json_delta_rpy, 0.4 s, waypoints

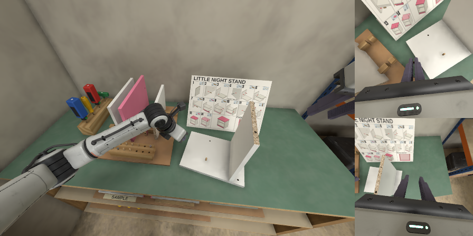R 460 -362 357, 46 -14 -88, -25 -97 2, 36. L 539 24 97, 39 -31 -87, -62 -78 0, 6. Base. Head 6 43. Camera 152 8 590, 72 7 -69, 10 -100 0

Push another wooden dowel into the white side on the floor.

{"right": {"position": {"x": 0.1, "y": -0.2, "z": -0.2}, "rotation": {"roll": 0.1, "pitch": 0.0, "yaw": 0.0}}, "left": {"position": {"x": 40.8, "y": -115.6, "z": -9.0}, "rotation": {"roll": -0.2, "pitch": -0.2, "yaw": -4.2}, "grip": 0.00}, "base": {"forward": -0.1, "left": 0.0, "turn_left": 0.0}}
